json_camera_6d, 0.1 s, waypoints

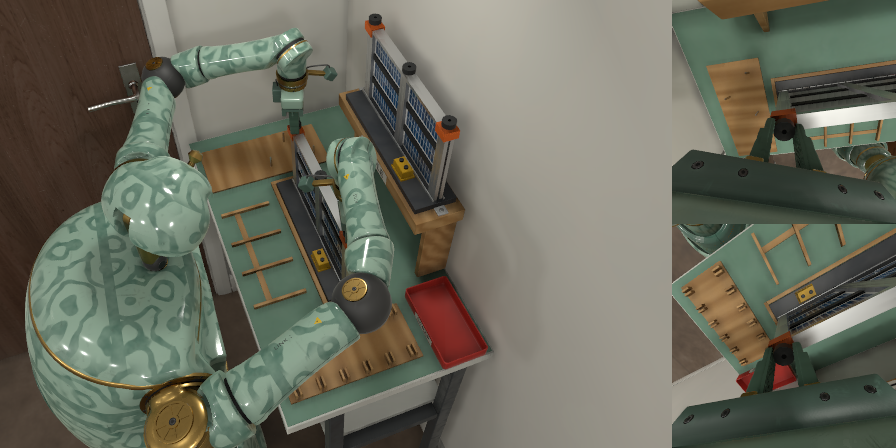R 27 14 1310, 0 62 79, -11 -78 61, 25. L -96 -234 1502, -1 61 79, 0 79 -61, 26. Base. Camera 1259, 1 -61 -79
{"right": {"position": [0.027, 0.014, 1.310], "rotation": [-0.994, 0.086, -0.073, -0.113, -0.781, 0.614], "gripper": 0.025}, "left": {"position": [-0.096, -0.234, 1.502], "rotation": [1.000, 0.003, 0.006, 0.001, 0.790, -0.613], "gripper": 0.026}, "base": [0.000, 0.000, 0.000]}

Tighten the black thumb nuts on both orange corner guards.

{"right": {"position": [0.027, 0.013, 1.309], "rotation": [-0.956, -0.235, 0.178, 0.295, -0.749, 0.593], "gripper": 0.001}, "left": {"position": [-0.094, -0.234, 1.502], "rotation": [0.892, 0.361, -0.273, -0.452, 0.702, -0.550], "gripper": 0.000}, "base": [0.000, 0.000, -0.001]}
